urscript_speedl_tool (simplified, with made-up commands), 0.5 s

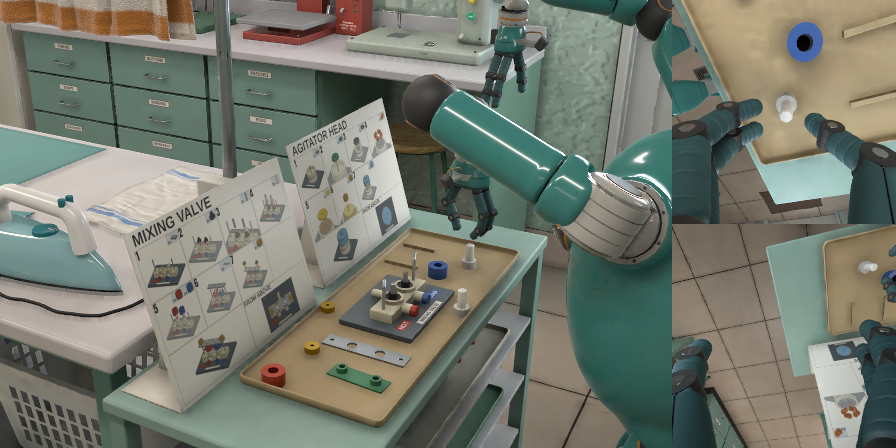R 371 475 1801, 0 100 0, -61 0 -80, 126, tips 0 -75 146, 12 74 147, -12 74 147. L 270 697 1585, 2 100 -3, -67 4 74, 37, tips 0 27 145, 12 -27 146, -12 -26 146. Base. Camera 798, 0 40 92, 100 0 0

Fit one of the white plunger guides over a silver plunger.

right: speedl(in_tool([0.000, 0.000, 0.000, 0.00, 0.00, 0.00]), a=5)
right: rq_move(0)
right: set_thumb([0.000, 0.000, 0.000])
right: set_index([0.000, 0.000, 0.000])
right: set_middle([0.000, 0.000, 0.000])
left: speedl(in_tool([-0.021, 0.005, 0.030, 0.00, 0.00, 0.00]), a=5)
left: rq_move(180)
left: set_thumb([0.000, 0.000, 0.000])
left: set_index([0.000, 0.000, 0.000])
left: set_middle([0.000, 0.000, 0.000])
set_base([0.000, 0.000, 0.000])
